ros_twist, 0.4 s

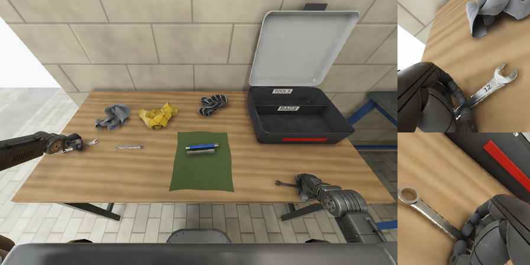R 319 -409 -3, 0 -1 -100, 97 -22 0, 3, tips 15 28 90, 15 49 91, 5 37 53, -8 35 48, -18 35 43. L 516 578 -3, 0 0 -100, -92 -40 0, 2, tips 15 -28 89, 15 -48 91, 5 -37 56, -8 -34 50, -18 -33 46. Base. Head 0 52. Camera 126 0 611, 62 0 -79, 0 -100 0

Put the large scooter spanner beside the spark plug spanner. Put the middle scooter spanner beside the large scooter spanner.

right_twist: {linear: {x: -0.001, y: 0.001, z: 0.030}, angular: {x: 0.00, y: 0.00, z: 0.00}}
right_gripper: {position: 0.000}
right_thumb: {thumb_x: -0.001, thumb_y: -0.003, thumb_z: 0.002}
right_index: {index_x: -0.001, index_y: 0.003, index_z: 0.002}
right_middle: {middle_x: 0.000, middle_y: 0.000, middle_z: 0.000}
right_ring: {ring_x: 0.000, ring_y: 0.000, ring_z: 0.000}
right_little: {little_x: 0.000, little_y: 0.000, little_z: 0.000}
left_twist: {linear: {x: 0.000, y: 0.000, z: 0.033}, angular: {x: 0.00, y: 0.00, z: 0.00}}
left_gripper: {position: 0.000}
left_thumb: {thumb_x: 0.000, thumb_y: 0.000, thumb_z: 0.000}
left_index: {index_x: 0.000, index_y: 0.000, index_z: 0.000}
left_middle: {middle_x: 0.000, middle_y: 0.000, middle_z: 0.000}
left_ring: {ring_x: 0.000, ring_y: 0.000, ring_z: 0.000}
left_little: {little_x: 0.000, little_y: 0.000, little_z: 0.000}
cmd_vel: {linear: {x: 0.000, y: 0.000}, angular: {z: 0.000}}
head: {pan: 0.00, tilt: 0.00}
